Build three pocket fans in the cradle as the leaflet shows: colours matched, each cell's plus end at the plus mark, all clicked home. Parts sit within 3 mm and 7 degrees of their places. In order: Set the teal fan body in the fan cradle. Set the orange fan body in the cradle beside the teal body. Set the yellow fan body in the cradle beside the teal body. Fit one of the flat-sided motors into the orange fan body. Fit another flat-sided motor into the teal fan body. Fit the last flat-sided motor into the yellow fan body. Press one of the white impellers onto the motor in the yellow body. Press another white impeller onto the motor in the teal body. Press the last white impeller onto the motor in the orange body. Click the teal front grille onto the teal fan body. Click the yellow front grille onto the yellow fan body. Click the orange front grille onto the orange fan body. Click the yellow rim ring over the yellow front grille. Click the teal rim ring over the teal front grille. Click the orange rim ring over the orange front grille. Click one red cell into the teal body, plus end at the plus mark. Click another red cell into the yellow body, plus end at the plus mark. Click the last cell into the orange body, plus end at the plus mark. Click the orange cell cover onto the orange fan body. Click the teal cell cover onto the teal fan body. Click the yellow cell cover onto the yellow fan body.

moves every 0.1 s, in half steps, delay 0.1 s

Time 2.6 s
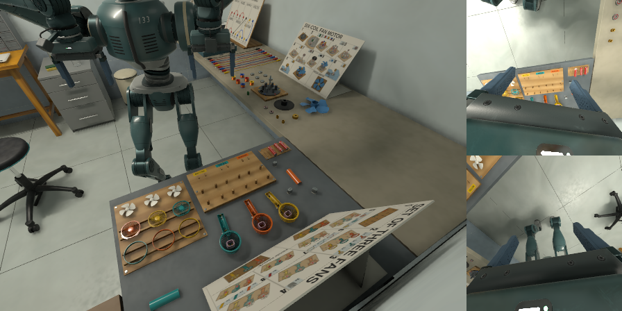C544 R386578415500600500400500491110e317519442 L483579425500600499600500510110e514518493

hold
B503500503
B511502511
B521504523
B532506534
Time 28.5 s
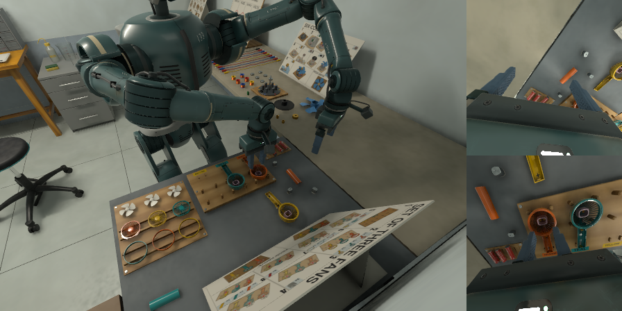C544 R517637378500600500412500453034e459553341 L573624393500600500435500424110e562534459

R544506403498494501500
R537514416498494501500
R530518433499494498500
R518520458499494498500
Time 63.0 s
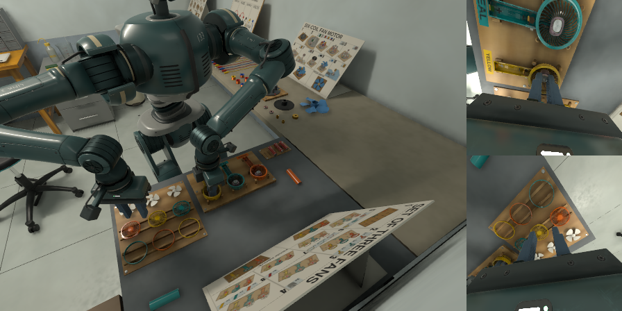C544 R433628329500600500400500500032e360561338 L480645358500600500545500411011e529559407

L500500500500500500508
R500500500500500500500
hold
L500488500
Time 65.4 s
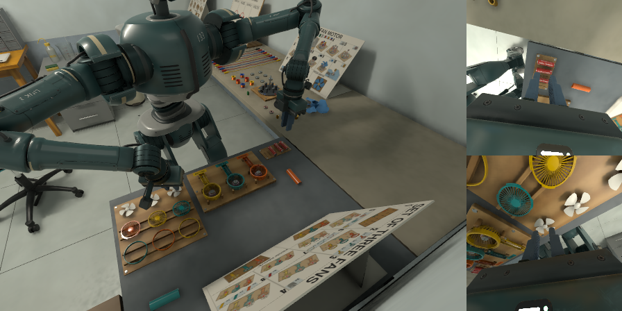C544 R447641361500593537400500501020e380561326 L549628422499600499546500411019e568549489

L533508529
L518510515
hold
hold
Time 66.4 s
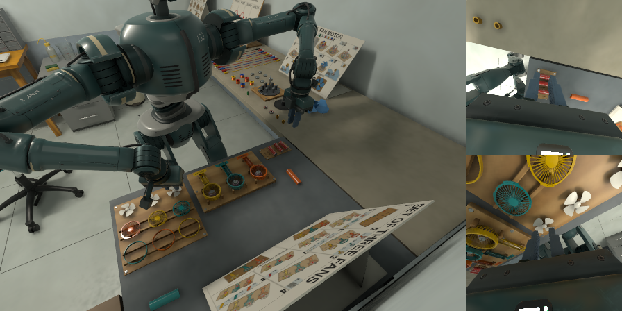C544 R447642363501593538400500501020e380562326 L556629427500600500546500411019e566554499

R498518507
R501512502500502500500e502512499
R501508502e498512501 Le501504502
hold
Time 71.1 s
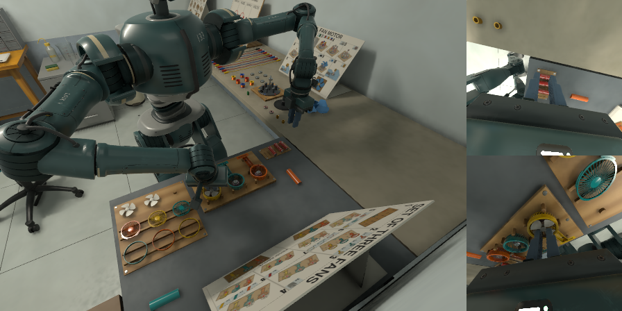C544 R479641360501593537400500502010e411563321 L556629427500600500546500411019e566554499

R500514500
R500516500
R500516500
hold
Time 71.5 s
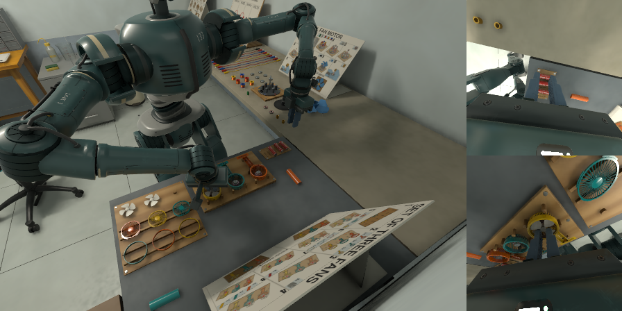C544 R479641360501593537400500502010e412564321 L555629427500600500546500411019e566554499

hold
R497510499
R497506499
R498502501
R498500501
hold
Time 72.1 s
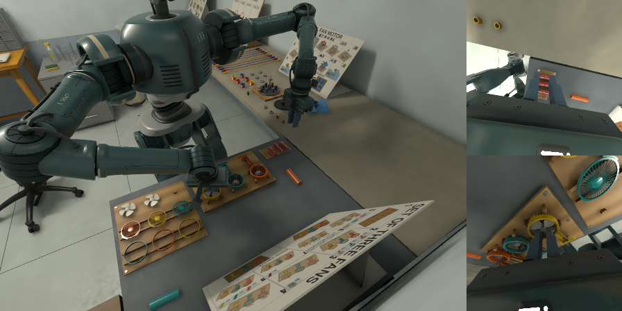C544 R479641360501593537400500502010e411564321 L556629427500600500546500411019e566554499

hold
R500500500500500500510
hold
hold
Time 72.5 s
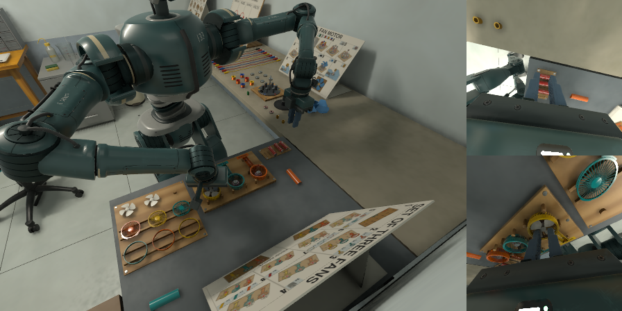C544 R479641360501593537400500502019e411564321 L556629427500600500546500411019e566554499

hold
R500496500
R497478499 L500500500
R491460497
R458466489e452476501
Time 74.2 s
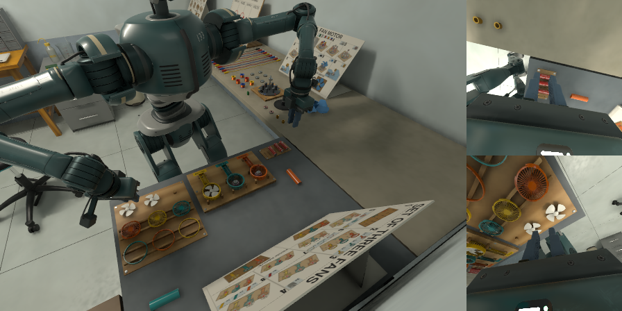C544 R420636346501593537400501501020e350565347 L555629427500600500546500411019e566554499

R479524494e495506510
R492516496e501508502
R499508498
hold
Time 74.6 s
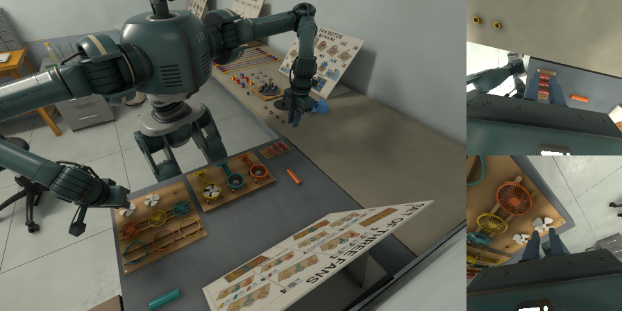C544 R414641345501593538400500501020e347567350 L556629427500600500546500411019e566554499

hold
hold
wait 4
R499508511
R501516521
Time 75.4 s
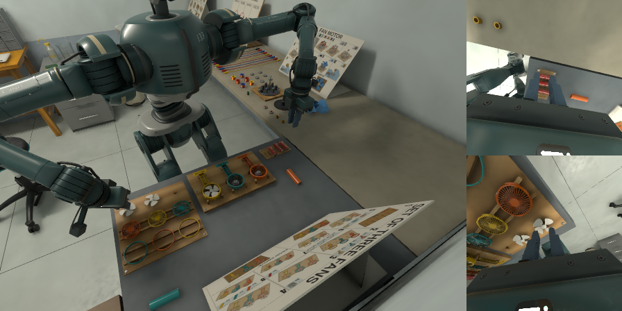C544 R414641345501593537400500501020e347567350 L556629427500600500546500411019e566554499

R499520517
R501518510
R499514504
R500510500
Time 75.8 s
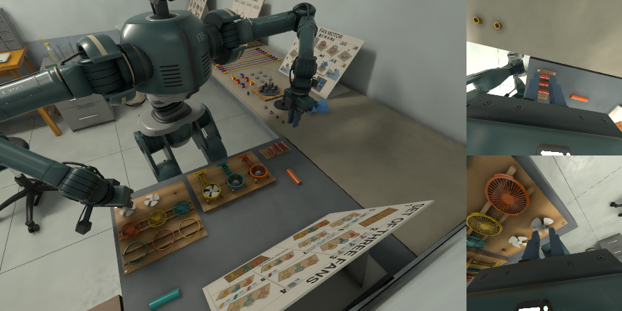C544 R414646348500593537400500501020e348566349 L556629427500600500546500411019e566554499

R500506500
hold
hold
R500500500500502500480
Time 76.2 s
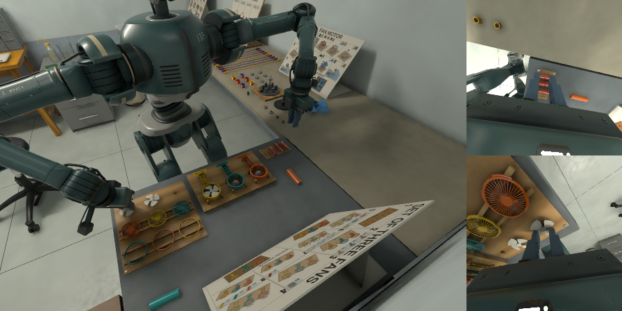C544 R414647348500593537400500501020e348566349 L556629427500600500546500411019e566554499

hold
hold
hold
R500496500
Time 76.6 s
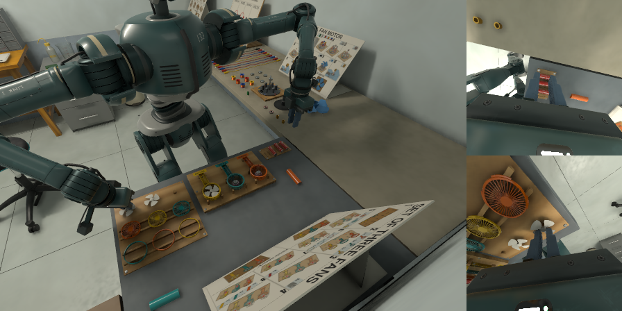C544 R414647348501593537400500502010e348566349 L556629427500600500546500411019e566554499

R504478501
R514462504
R539462510
R569470517
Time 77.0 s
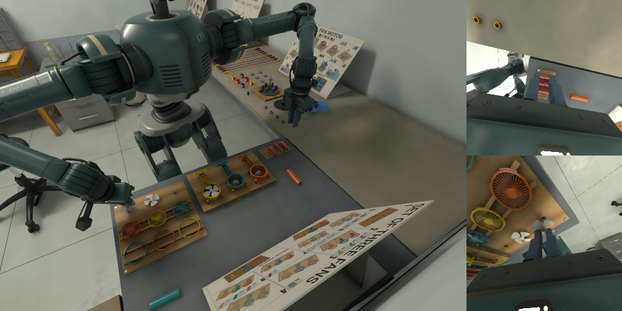C544 R416641349501593537400500502010e347566350 L555629427500600500546500411019e566554499

R589482521
R597490525502500499500
R597496527e597484432
R599496526e604482438
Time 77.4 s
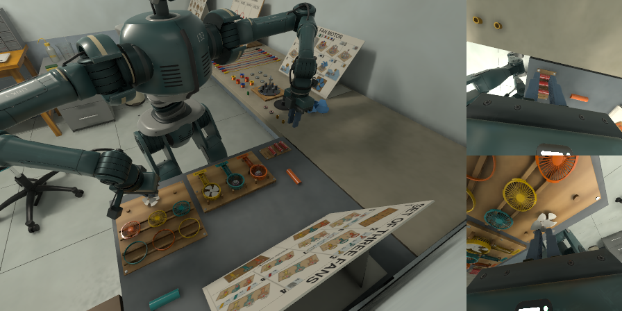C544 R435637354500593537400499501010e362564336 L556629427500600500546500411019e566554499

R599496524e607484448
R597498527
R599498526
R599498524
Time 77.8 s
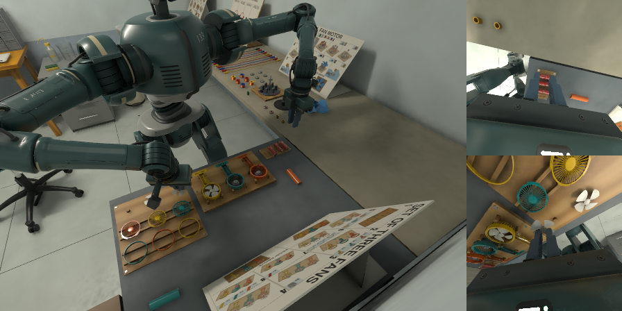C544 R460637360500593537400499501010e392561323 L555629427500600500546500411019e566554499

R599496524
R599496524e606496494
R599498524e606498503
R596500523e595504508
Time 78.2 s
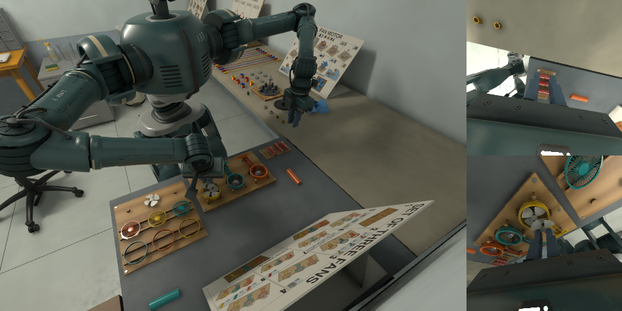C544 R479636365500593537400499501010e410560321 L556629427500600500546500411019e566554499

R583502521e582508513
R566506516e566508514
R546506512
R528508508
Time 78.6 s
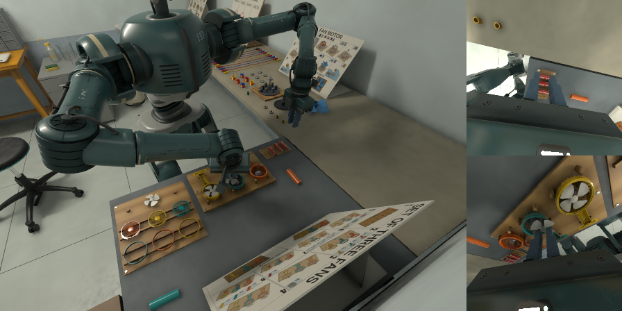C544 R496637369500593537400499502010e428561324 L556629427500600500546500411019e566554499

R513508502
hold
hold
hold
hold
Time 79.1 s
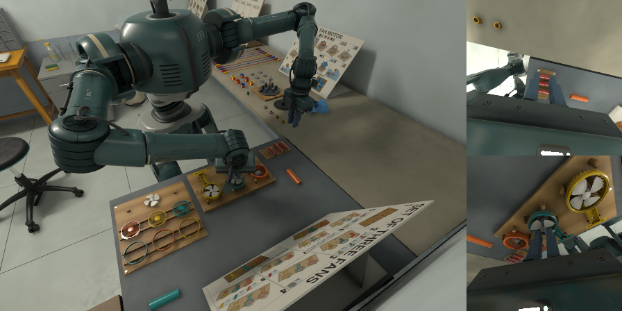C544 R498638370500593537400500502010e432563325 L556629427500600500546500411019e566554499

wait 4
R501504502502504499500
R501508502502506499500
R501508502
R500506500
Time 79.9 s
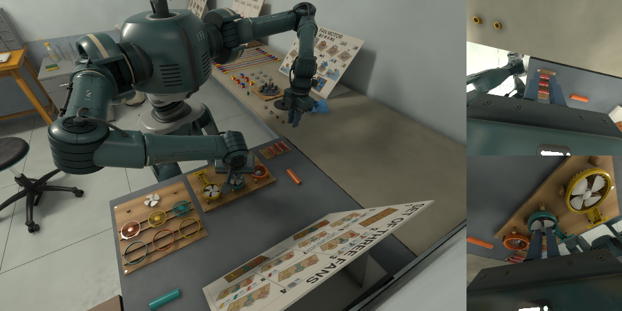C544 R498639370502593538400500504010e431563325 L556629427500600500546500411019e566554499

R500506500
R500506500
R498504501
R498504501
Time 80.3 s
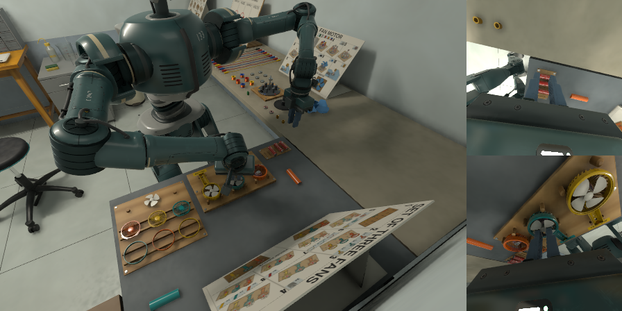C544 R498640370502593538400500504010e432564325 L556629427500600500546500411019e566554499

hold
hold
hold
R502504499
R500508500
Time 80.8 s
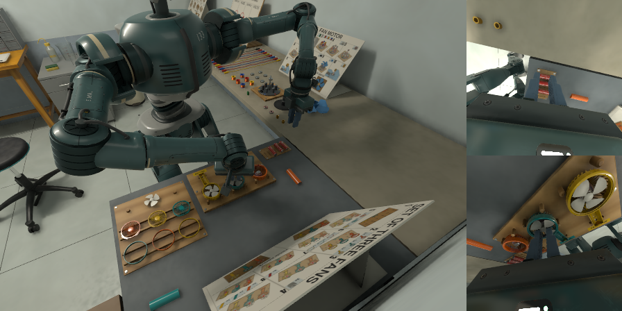C544 R498641370502593538400500504010e432564325 L556629427500600500546500411019e566554499

R500512500
R500514500
R498516501
R500516500
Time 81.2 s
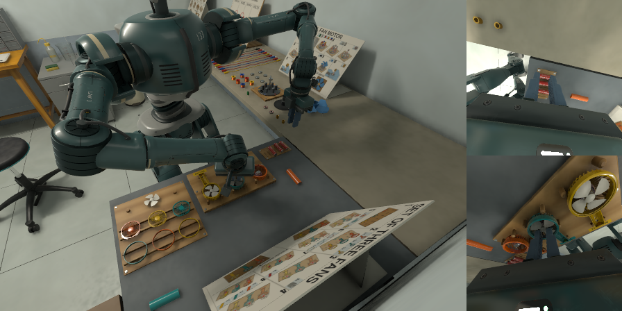C544 R498641370502593538400500504010e432565325 L555629427500600500546500411019e566554499

hold
hold
R497510499
R497506499
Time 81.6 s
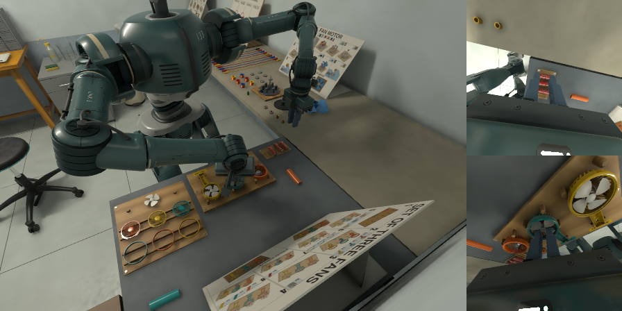C544 R498641370502592538400500504010e432565325 L555629427500600500546500411019e566554499

R498502501
R498500501
hold
hold
R500500500500500500510
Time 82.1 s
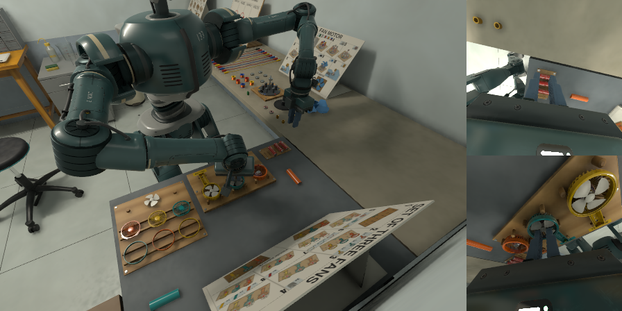C544 R498641370502593538400500504010e432565325 L556629427500600500546500411019e566554499

hold
hold
hold
R500496500
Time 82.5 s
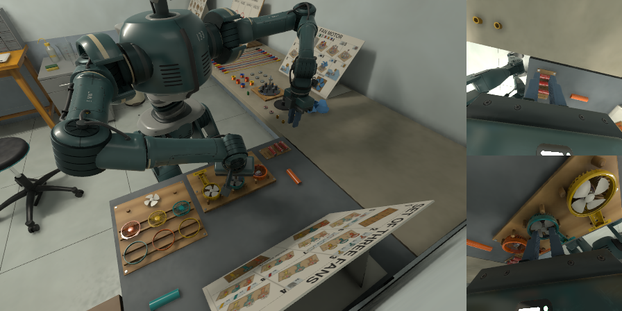C544 R498641370502593538400500504020e432565325 L556629427500600500546500411019e566554499

R499478498
R495462497
R465468490
R434480484500498500500
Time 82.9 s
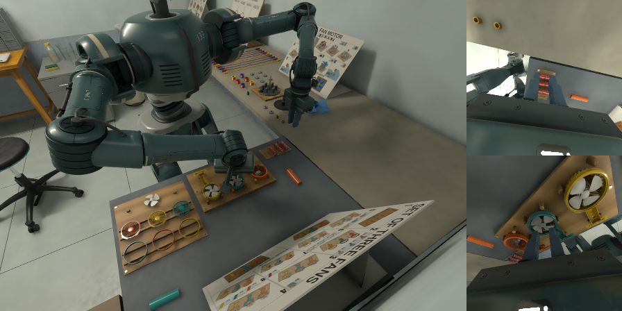C544 R497636370502593538400500504020e427562323 L556629427500600500546500411019e566554499

R413492478e420486487
R408496478e413486491
R406498478501498502500
R406500477
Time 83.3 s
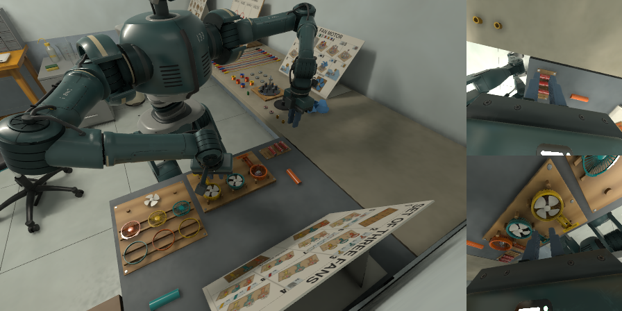C544 R481634366502593538400501504020e413559321 L555629427500600500546500411019e566554499

R405502475
R406500477498498501500
R406500477
R406502477
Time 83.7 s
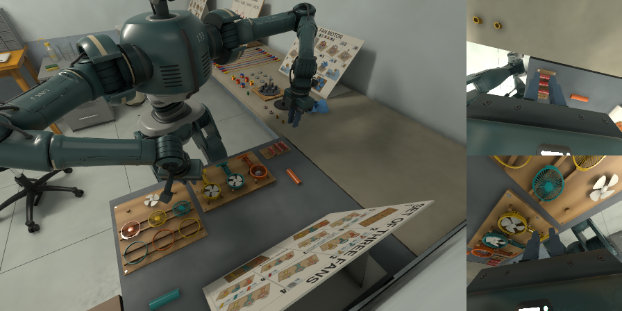C544 R460634360501593537400500503020e390560323 L556629427500600500546500411019e566554499

R406506477501498502500
R410510477
R424518481
R441524486
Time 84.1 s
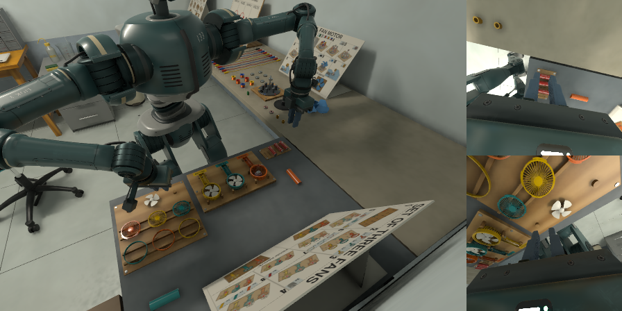C544 R439635355501593538400501502020e367563332 L556629427500600500546500411019e566554499

R463526491501498502500
R484522495
R495514497
R499508498
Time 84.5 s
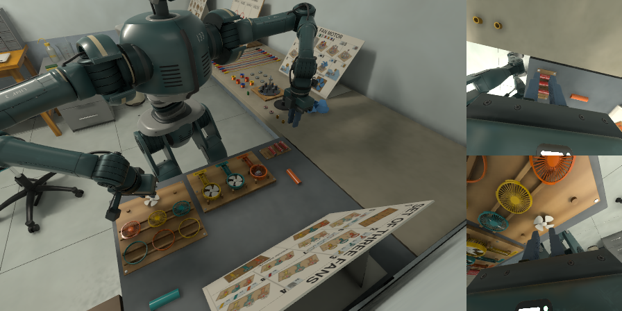C544 R431640353500592538400500501020e360565337 L556629427500600500546500411019e566554499

hold
hold
hold
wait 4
R499508511
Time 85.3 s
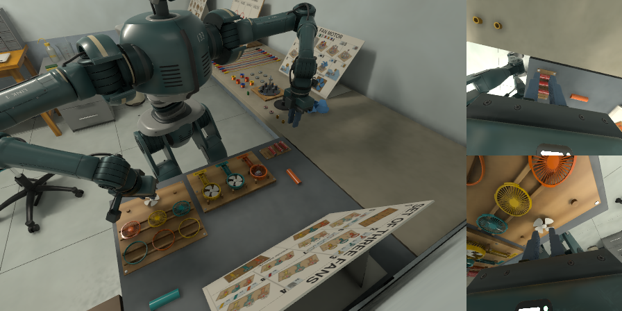C544 R430641353500593538400500501020e360565337 L556629427500600500546500411019e566554499

R500516519
R499520517500502500500
R499518511
R499514504
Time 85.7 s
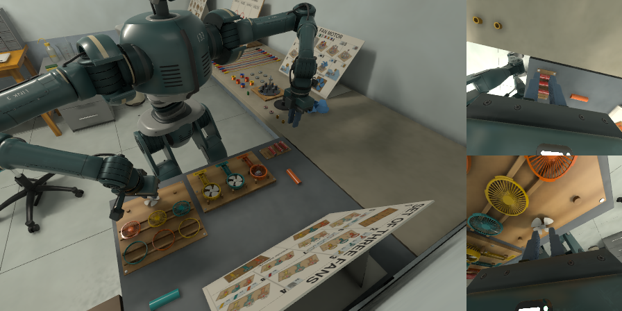C544 R430645356500593538400500502020e361565337 L556629427500600500546500411019e566554499

R500510500
R500506500
hold
hold
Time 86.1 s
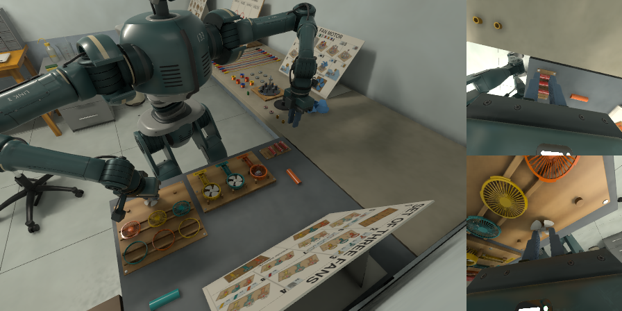C544 R430647357500593538400500502020e362566336 L556629427500600500546500411019e566554499

hold
R500500500500500500480
hold
hold
hold
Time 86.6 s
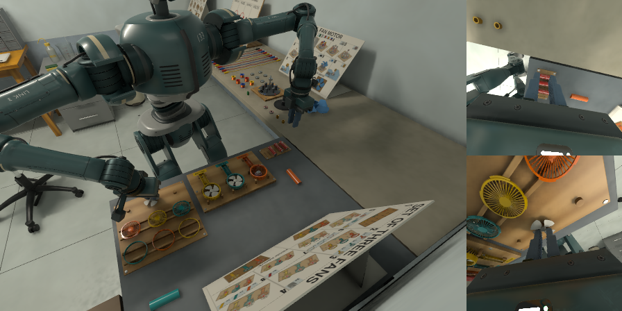C544 R430647357500593538400500502010e362566336 L556629427500600500546500411019e566554499

R502488499
R506466500
R525456506
R558462516
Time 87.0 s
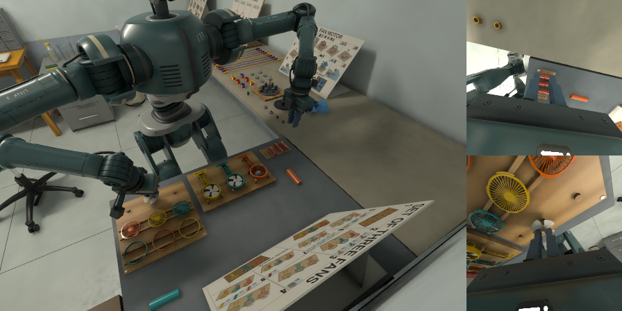C544 R433641357500593538400500502010e362565336 L555629427500600500546500411019e566554499

R583474523
R597486525
R600494528e611492453
R602498527e616490462
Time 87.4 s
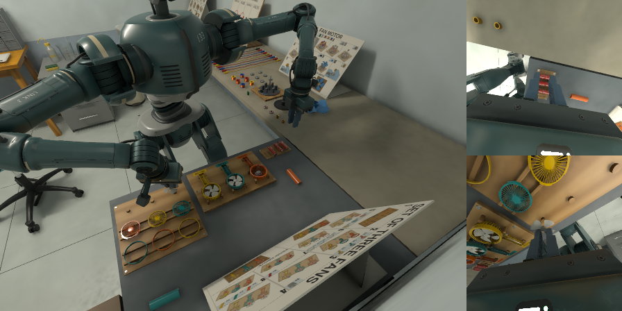C544 R450637362500593538400499501010e377564327 L556629427500600500546500411019e566554499

R604498527e615492472
R604498527
R602498527
R602498527
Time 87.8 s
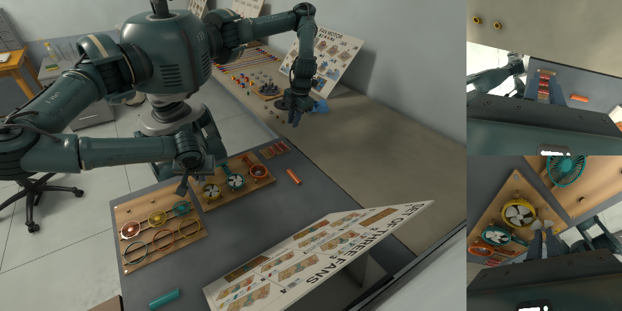C544 R472636368499593537400499501010e404562321 L556629427500600500546500411019e566554499

R604498527
R603498525e601502517
R601500525e597502525
R603500525
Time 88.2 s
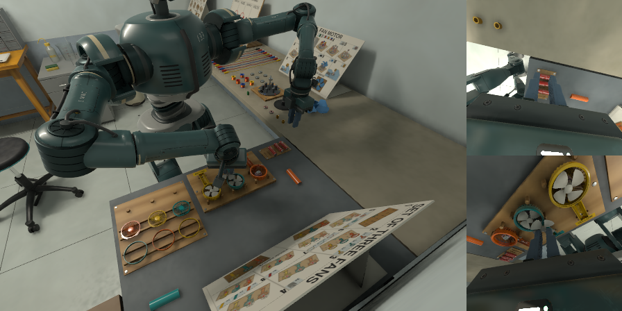C544 R495636374499593537400499501010e427564323 L556629427500600500546500411019e566554499

R594500523
R578504518
R559506514
R539508508
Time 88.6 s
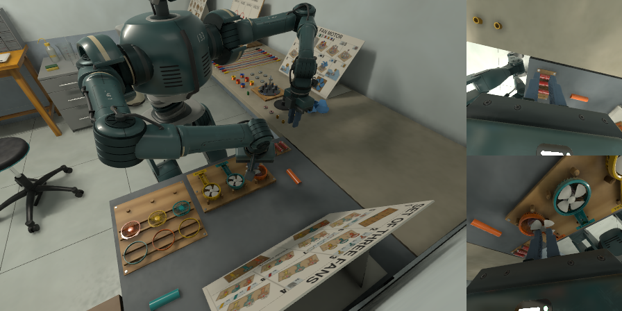C544 R514636379500593538400499501010e446566331 L556629427500600500546500411019e566554499

R520510504499500498500
R508508499
hold
hold
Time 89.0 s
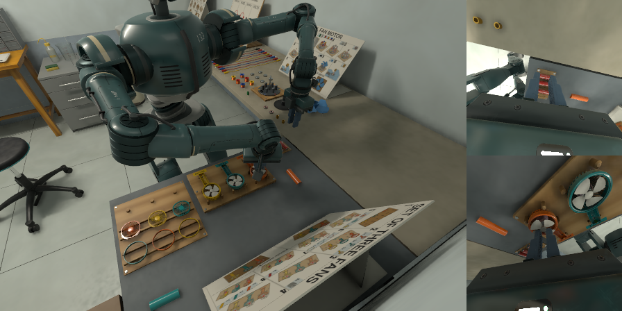C544 R518638380500593537400500501010e450568334 L556629427500600500546500411019e566554499

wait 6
R499504503
R499508504500502500500
R499508503
R500506500
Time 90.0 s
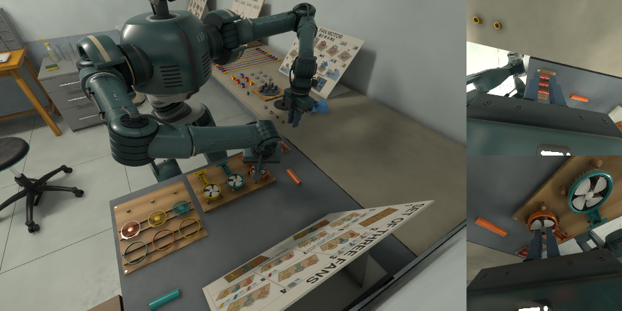C544 R518639380501593537400500502010e450568334 L556629427500600500546500411019e566554499

R500504500
R501504502
R500504500
R500504500
